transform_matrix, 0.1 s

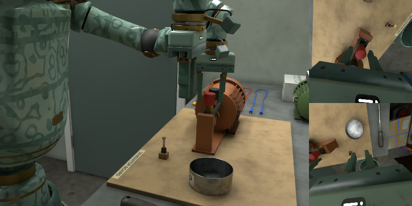R 494 -107 229, 0 0 -100, -25 -97 0, 26. L 554 92 162, 0 -1 -100, -100 4 0, 46. Base. Camera 507 -705 383, -13 95 -29, 99 14 1
right matrix: 0.968 -0.249 0.004 0.494 -0.249 -0.968 0.002 -0.107 0.004 -0.003 -1.000 0.229; gripper: 0.026
left matrix: -0.036 -0.999 -0.004 0.554 -0.999 0.036 -0.008 0.092 0.009 0.004 -1.000 0.162; gripper: 0.046
base: 0.000 0.000 0.000

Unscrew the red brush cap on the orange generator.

right matrix: 0.968 -0.249 0.004 0.494 -0.249 -0.968 0.002 -0.107 0.003 -0.003 -1.000 0.229
left matrix: -0.036 -0.999 -0.004 0.554 -0.999 0.036 -0.008 0.092 0.008 0.003 -1.000 0.161; gripper: 0.006
